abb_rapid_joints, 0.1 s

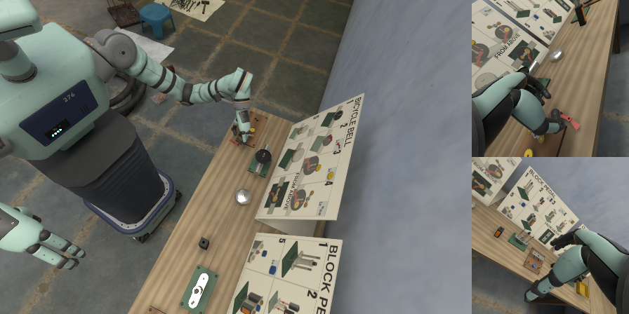R joints 118 81 -59 118 -126 117 -154, 458 -194 346, 0 0 -100, 100 0 0, 81, tips 13 -10 103, 18 89 104, 3 90 105. L joints 33 30 21 107 103 -128 32, 507 313 46, -8 -20 -98, -87 49 -3, 13, tips 14 -22 91, 15 -58 92, 5 -37 62. Torso joints 177. Base. Camera 708 -102 751, -20 43 -88, 84 54 7
T_ROB_R: MoveAbsJ [117.9,80.8,-59.1,117.7,-126.0,116.7,-153.8], vmax, fine, tool0;
T_ROB_R: g_MoveTo 80.6;
T_ROB_R: Set_thumb [12.6,-10.3,103.3];
T_ROB_R: Set_index [17.8,89.0,104.3];
T_ROB_R: Set_middle [3.4,89.6,105.3];
T_ROB_L: MoveAbsJ [32.6,30.4,21.5,106.7,102.6,-128.0,32.3], vmax, fine, tool0;
T_ROB_L: g_MoveTo 13.0;
T_ROB_L: Set_thumb [14.4,-21.5,90.7];
T_ROB_L: Set_index [14.5,-57.6,91.7];
T_ROB_L: Set_middle [5.2,-36.7,62.4];
Set_torso [176.7];
Set_base [0.0,0.0,0.0];

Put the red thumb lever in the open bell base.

T_ROB_R: MoveAbsJ [118.1,80.8,-59.2,117.6,-126.0,116.9,-154.0], vmax, fine, tool0;
T_ROB_L: MoveAbsJ [34.0,32.8,19.5,100.4,112.8,-132.6,23.3], vmax, fine, tool0;
T_ROB_L: g_MoveTo 12.9;
T_ROB_L: Set_thumb [14.4,-21.9,90.6];
T_ROB_L: Set_index [14.9,-57.5,91.7];
T_ROB_L: Set_middle [5.2,-36.7,61.9];
